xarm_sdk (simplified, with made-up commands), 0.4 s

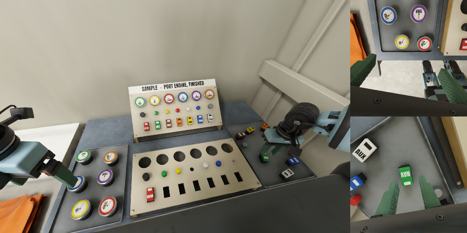R 329 -466 939, 0 0 -100, 28 96 0, 36. L 286 249 1120, -1 0 -100, -24 -97 1, 110. Base. Head -11 44. Camera 114 -17 1432, 71 -14 -69, -20 -98 0
right.set_servo_cartesian([328.8, -465.8, 939.5, 179.9, 0.0, 163.6])
right.set_gripper_position(276)
left.set_servo_cartesian([286.1, 249.5, 1120.1, 179.7, 0.3, -13.8])
left.set_gripper_position(850)
base.move(0.0, 0.0, 0.0)
head.move(-11.4, 43.7)

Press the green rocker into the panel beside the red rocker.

right.set_servo_cartesian([329.3, -472.2, 920.6, 180.4, 0.1, 162.8])
left.set_servo_cartesian([286.3, 249.7, 1120.0, 179.7, 0.3, -13.8])
base.move(0.1, 0.1, 0.0)
head.move(-11.4, 43.6)
